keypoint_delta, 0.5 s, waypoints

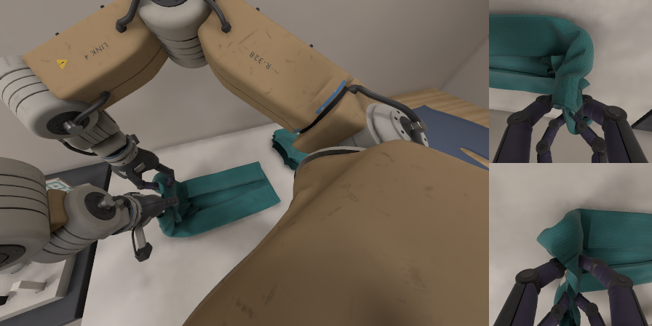R -232 398 252, 13 99 11, 93 -16 34, 1, tips 0 -4 146, 0 14 145. L -208 399 190, -2 87 50, -92 17 -34, 2, tips 0 5 145, 0 -14 145. Base. Head -54 49. Camera 497, 0 76 65, 100 0 0

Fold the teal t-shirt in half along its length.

R517480507515497504506497501t500526483i500464479 L518479506511499506503499502t500475484i500534480 B500500500
